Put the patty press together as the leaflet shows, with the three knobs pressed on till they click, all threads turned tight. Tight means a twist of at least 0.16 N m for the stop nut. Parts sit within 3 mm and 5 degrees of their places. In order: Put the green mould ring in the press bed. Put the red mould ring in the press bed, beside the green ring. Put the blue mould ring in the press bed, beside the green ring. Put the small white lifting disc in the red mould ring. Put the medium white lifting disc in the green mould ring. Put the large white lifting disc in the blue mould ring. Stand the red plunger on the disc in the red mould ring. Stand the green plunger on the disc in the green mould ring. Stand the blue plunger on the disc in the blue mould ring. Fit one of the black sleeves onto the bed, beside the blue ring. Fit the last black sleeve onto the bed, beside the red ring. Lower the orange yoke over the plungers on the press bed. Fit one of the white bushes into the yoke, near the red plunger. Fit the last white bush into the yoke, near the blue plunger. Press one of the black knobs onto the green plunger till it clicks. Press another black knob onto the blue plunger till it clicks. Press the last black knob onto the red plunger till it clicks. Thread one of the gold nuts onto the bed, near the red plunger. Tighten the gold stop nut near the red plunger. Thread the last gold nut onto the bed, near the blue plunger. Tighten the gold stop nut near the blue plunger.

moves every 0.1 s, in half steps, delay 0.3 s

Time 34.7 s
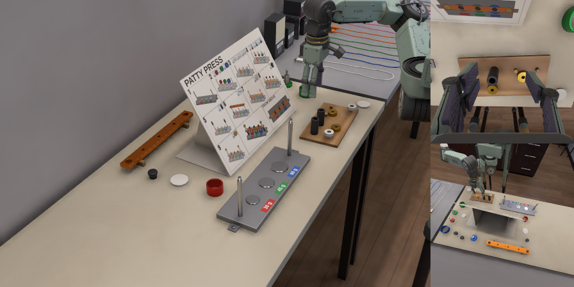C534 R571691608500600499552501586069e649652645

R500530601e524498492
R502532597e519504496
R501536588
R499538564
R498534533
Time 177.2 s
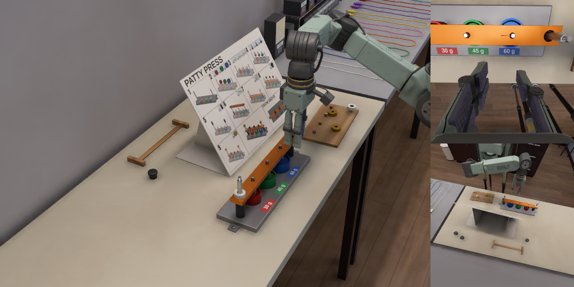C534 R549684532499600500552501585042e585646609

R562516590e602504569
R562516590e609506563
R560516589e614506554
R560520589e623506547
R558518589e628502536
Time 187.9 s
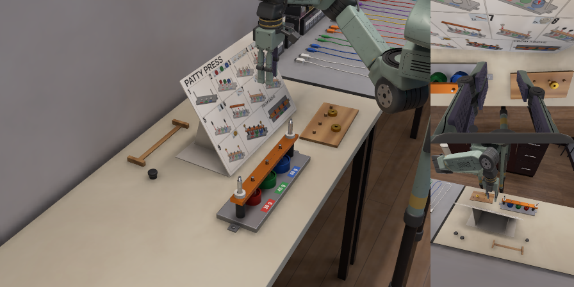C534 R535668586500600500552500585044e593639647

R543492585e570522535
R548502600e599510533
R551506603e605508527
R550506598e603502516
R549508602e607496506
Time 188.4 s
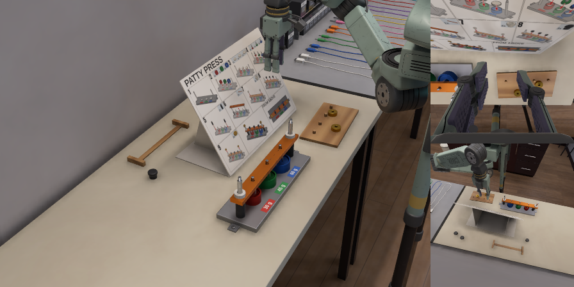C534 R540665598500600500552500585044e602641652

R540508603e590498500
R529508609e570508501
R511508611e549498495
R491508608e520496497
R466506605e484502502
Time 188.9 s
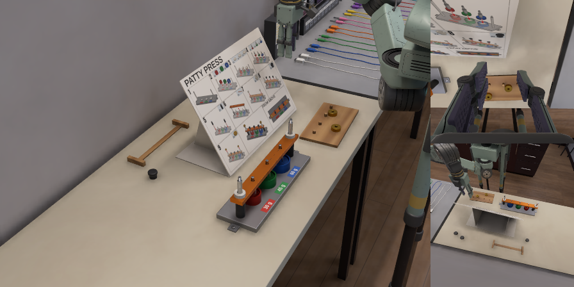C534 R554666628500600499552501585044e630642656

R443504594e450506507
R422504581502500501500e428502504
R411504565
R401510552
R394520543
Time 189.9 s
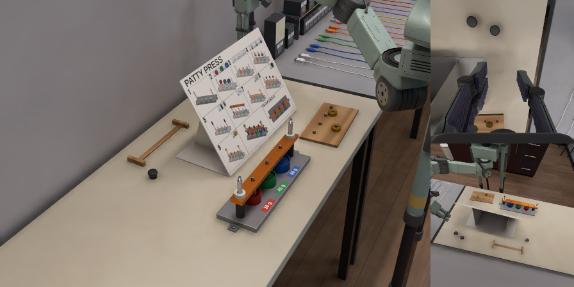C534 R523672667501600499552501585044e606645655

R428586464
R443594470
R459594478
R477574487
R490552492
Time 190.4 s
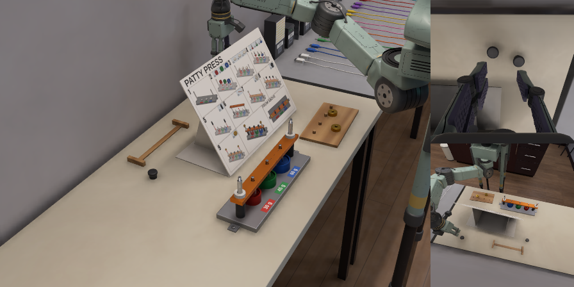C534 R500693662500600500552500585044e588653651

R497524497
R498508499
hold
hold
hold
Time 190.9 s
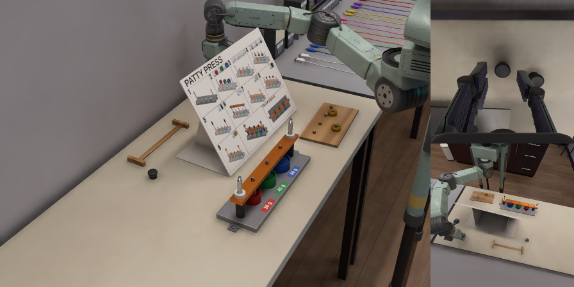C534 R496708660500600500552500585044e585662652

hold
R503500499
hold
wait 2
R502518501
R502534501
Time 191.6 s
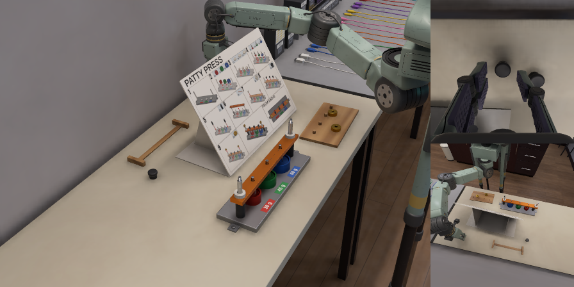C534 R496708659500600500552500585044e585662652

R502538501
R500530500
R500516500
hold
hold
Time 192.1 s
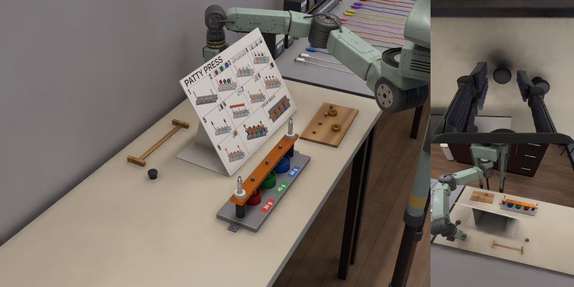C534 R496714659500600500552500585044e586664653

R500500500500500500460
R500500500500500500460
R500500500500500500460
R500500500500500500460
hold
hold
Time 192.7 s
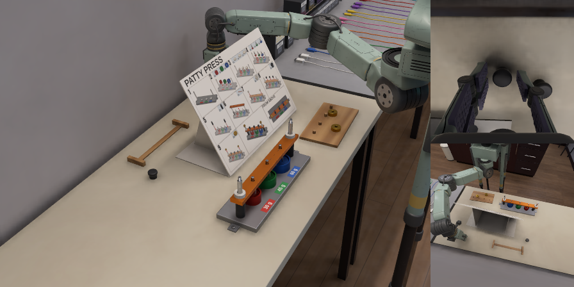C534 R496715660500600500552500585040e586665653

hold
hold
hold
hold
R500478500
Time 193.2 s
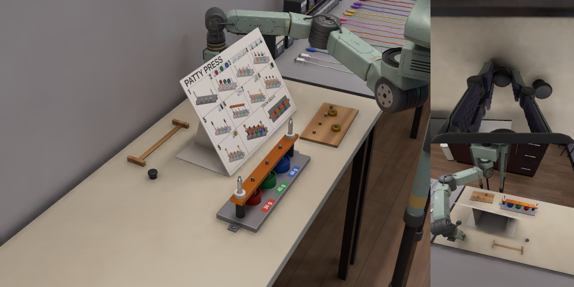C534 R496715660500600500552500585025e586665653

R502452501
R509422504
R518406509
R534400517
R549406523
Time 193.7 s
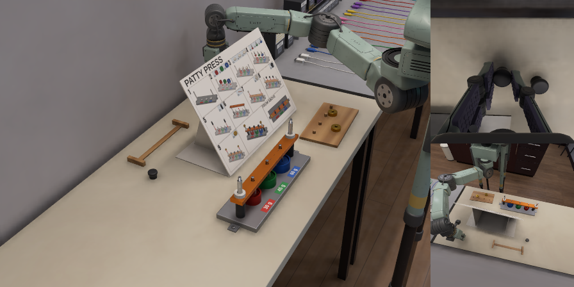C534 R496712660500600500552500585025e586663653

R566418529
R580432533
R590446522
R599456506
R602470485
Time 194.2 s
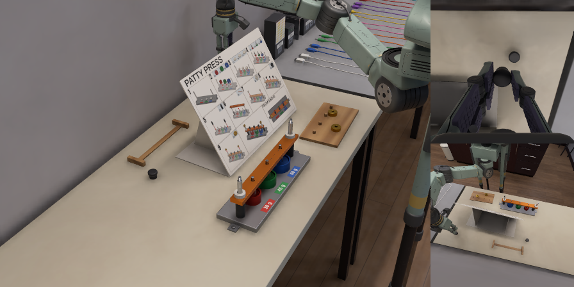C534 R507686665499600500552500585025e593651653

R602480468
R599488454
R596494440
R582498424
R565500414e559492492
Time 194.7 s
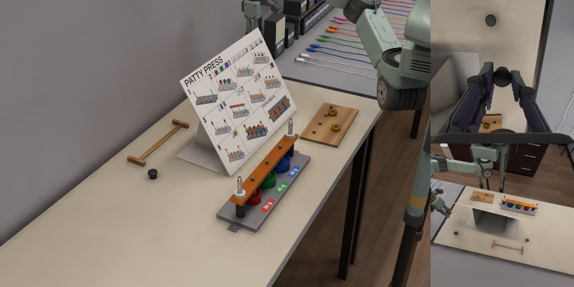C534 R533675664499600501552500585025e618646658

R544500401e536486490
R526498392e512482490
R511498388e493478491
R501498385e478472490
R493496384e465466486
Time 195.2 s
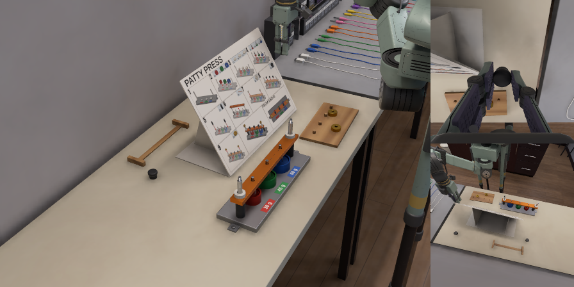C534 R553674644499600501552500585025e637645657

R485496387e454464485
R481496388e433478490
R475496386e412492494
R472496389e397504495
R471496391e387506487
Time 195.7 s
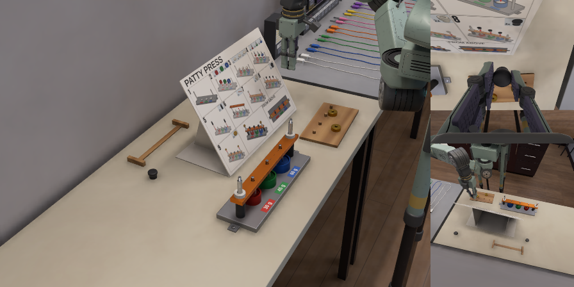C534 R553673614500600501552499585025e631636653

R470496388e388500474
R467496389e388498464
R466496393e390500456
R466496393e387506448
R467496391e396502437
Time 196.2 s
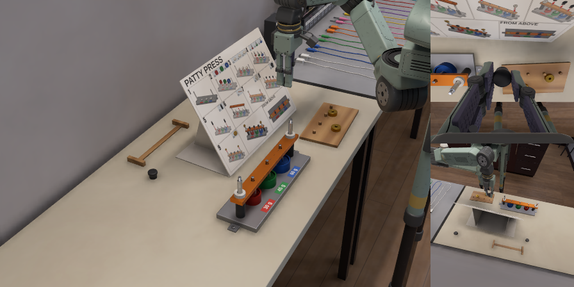C534 R546672584500600501552499585025e604635649

R467496391e399506429
R468496394e412498422
R466498393e416504417
R467506391e420512412
R468518398e435510417
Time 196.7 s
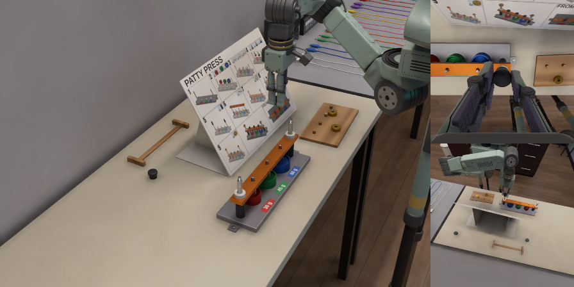C534 R538671556500600501552499585025e575635633

R473542413
R478562434
R486562463
R494550487
R498530499
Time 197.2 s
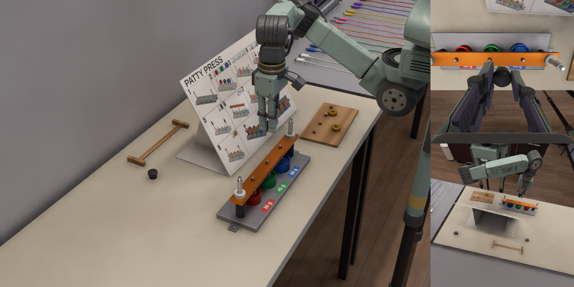C534 R530673530500600501552499585025e556637611

hold
hold
hold
R499516502
R497534501
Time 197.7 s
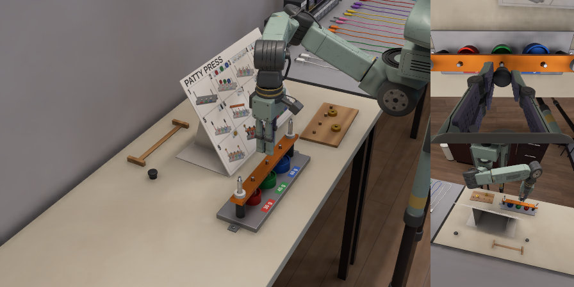C534 R528685524500600500552500585025e553641609

R498540499
R498532499
R500528500
R500526500
R500524500
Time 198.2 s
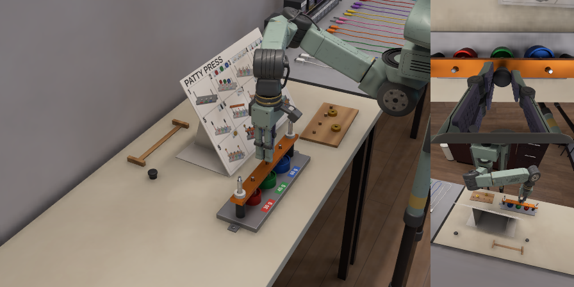C534 R528692524500600500552500585025e552643610

R500528500
R500530500
hold
hold
R500516500
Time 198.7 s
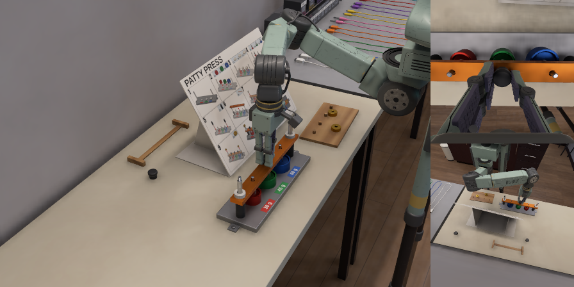C534 R528695524499600500552501585025e552645610

R500508500
R500502500
R500500500501500498510
R500498500
hold
hold
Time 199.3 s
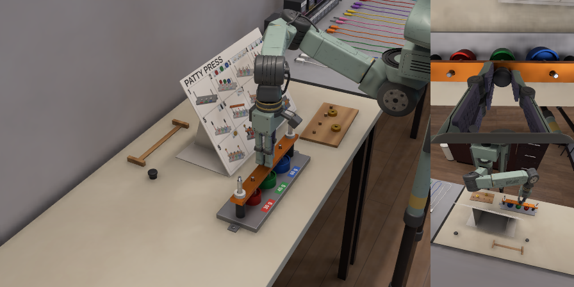C534 R528695523499600500552501585025e552645610

R500496500
R500478500
R500456504500500500509
R506432519
R512424541
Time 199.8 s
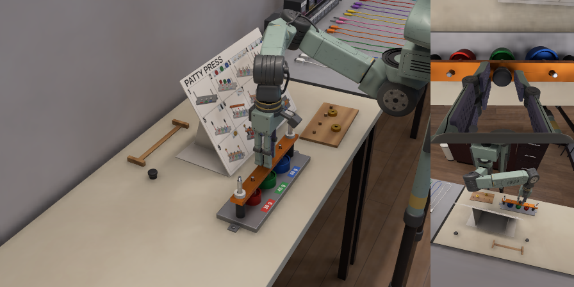C534 R528694523500600500552500585035e552645610

R523436569
R530460589
R532482602
R535498605
R536504608
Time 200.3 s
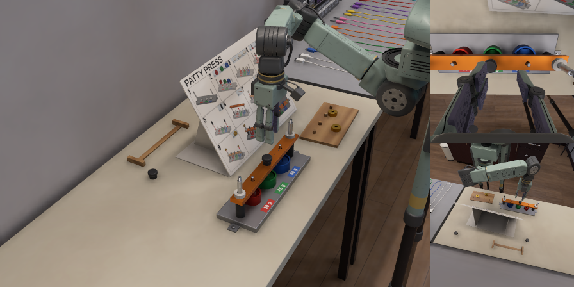C534 R530678532500600500552500585044e558639616

R535506605
R536506608e578526577
R536506608e599508572
R534506607e606504564
R535506605e612500554
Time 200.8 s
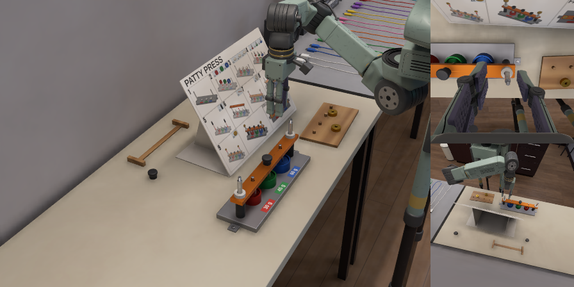C534 R538676557499600500552501585044e573645638

R534506607e622496545
R534504607e619500535
R535504605e612504526
R530504606e609502516
R528504607e607494505
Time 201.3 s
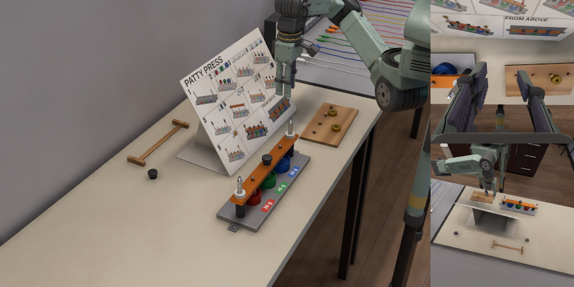C534 R548678588500600499552501585044e602647654

R525504608e592502501
R521504609e584496493
R518504610e569500492
R512504609e559488486
R506504607e538494491
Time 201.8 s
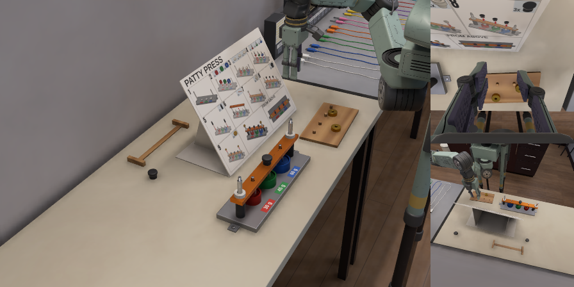C534 R556679613500600499552501585044e631648658

R497504610e515506499
R486504610
R468504601
R448502596
R429502580
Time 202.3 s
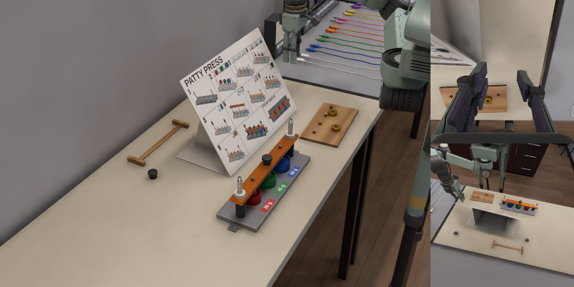C534 R559680643500600499552501585044e644648656

R412504567
R400508554
R394512543
R392522525
R393532506
